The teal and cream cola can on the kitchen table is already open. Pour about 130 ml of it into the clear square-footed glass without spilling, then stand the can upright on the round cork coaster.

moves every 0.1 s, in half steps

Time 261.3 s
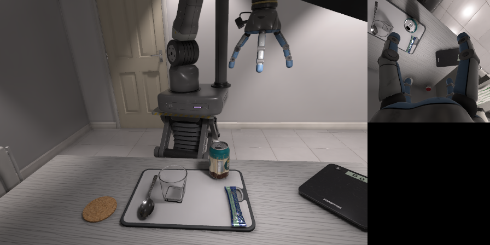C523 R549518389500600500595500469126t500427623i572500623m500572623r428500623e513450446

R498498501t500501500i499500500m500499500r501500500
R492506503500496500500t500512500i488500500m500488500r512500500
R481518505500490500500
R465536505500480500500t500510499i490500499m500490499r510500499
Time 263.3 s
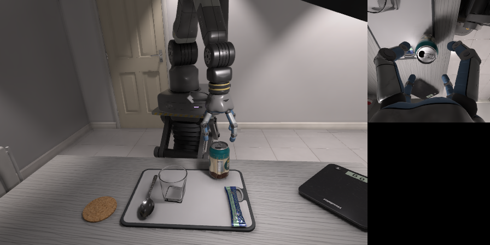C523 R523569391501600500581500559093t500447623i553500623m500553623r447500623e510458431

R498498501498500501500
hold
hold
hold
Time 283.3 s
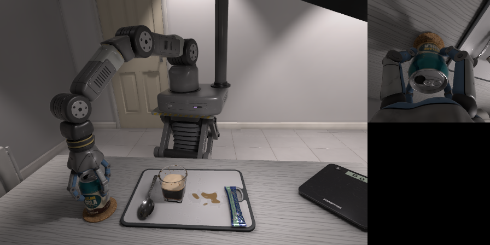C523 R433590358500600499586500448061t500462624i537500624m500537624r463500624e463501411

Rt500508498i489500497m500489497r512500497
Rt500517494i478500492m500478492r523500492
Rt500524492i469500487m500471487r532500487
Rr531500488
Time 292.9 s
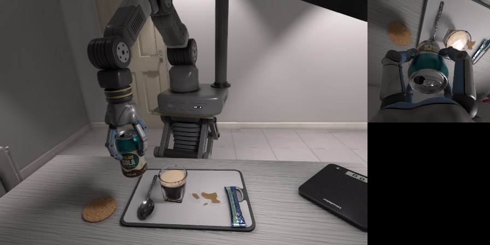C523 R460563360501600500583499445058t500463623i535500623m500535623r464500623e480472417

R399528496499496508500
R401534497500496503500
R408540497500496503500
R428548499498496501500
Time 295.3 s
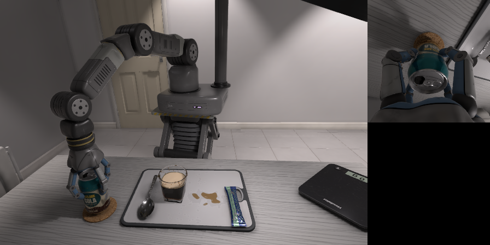C523 R433590358499600499585500448058t500463623i535500623m500535623r464500623e464499411

R500508503
hold
hold
R500500503
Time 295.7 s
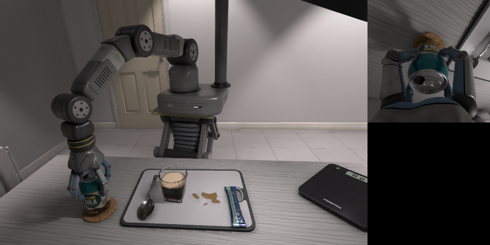C523 R433590358499600499585500448058t500463623i535500623m500535623r464500623e464500411

R500502503
R500504503
R500506503
hold
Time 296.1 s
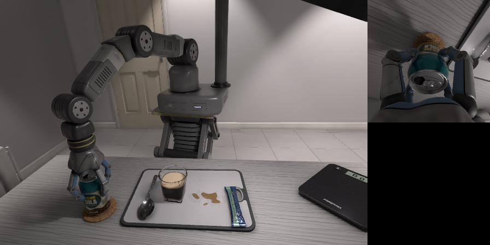C523 R433590358499600499585500448058t500463623i535500623m500535623r464500623e464500411

hold
R500502503t500512497i483500496m500484496r517500496
R500500503t500501500i499500500m500499500r501500500
R500500503t500498500i502500500m500502500r498500500
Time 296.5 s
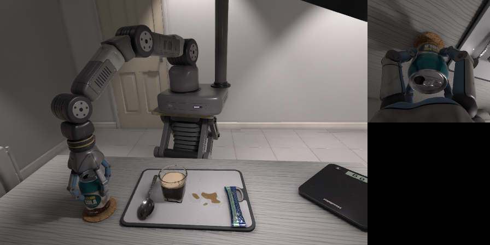C523 R433590358499600499585500448061t500462623i537500623m500536623r463500623e464500411

Rt500496500i504500500m500504500r496500500
Rt500490500i510500500m500511500r490500500
R500498503t500482500i518500500m500521500r481500500
R500486503t500487500i515500500m500516500r485500500
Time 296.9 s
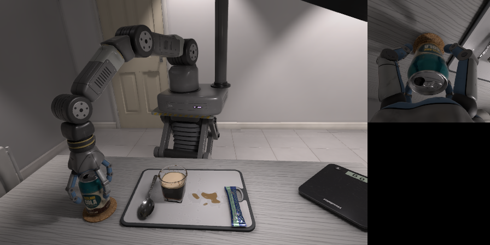C523 R433590359499600499585500448089t500448623i550500624m500551624r450500624e463500411

R501474502i509500500m500508500r492500500
R501462502
R500448503
R500434503
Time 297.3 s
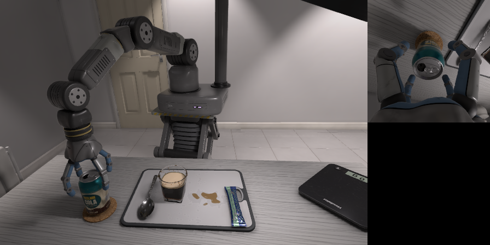C523 R433581359499600499585500448096t500445623i555500623m500555624r445500624e464495412

R500430503
R500432500
R501442502
R500456503
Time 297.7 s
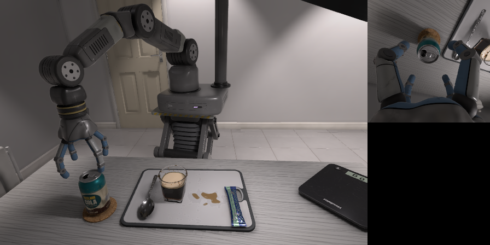C523 R433568359499600499585500448096t500445623i555500623m500555624r445500624e465487414

R500470503
R500484503
hold
hold
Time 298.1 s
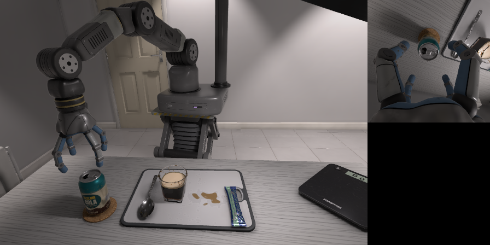C523 R433565359499600499585500448096t500445623i555500623m500555624r445500624e466485415

hold
hold
hold
hold
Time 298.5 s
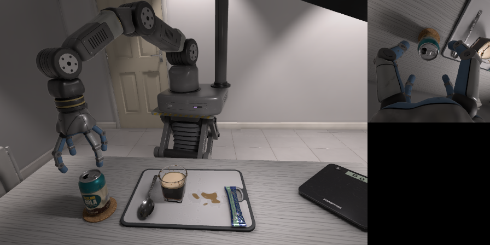C523 R433565359499600499585500448096t500445623i555500623m500555624r445500624e466485415

hold
hold
hold
hold
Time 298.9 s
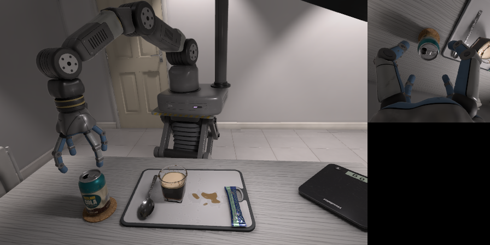C523 R433565359499600499585500448096t500445623i555500623m500555624r445500624e466485415

hold
hold
hold
hold
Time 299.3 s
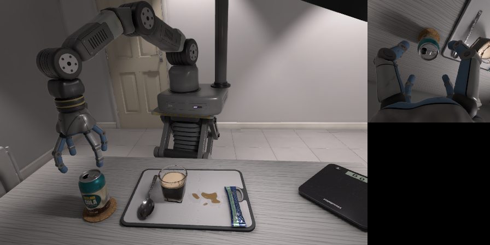C523 R433565359499600499585500448096t500445623i555500623m500555624r445500624e466485415

done
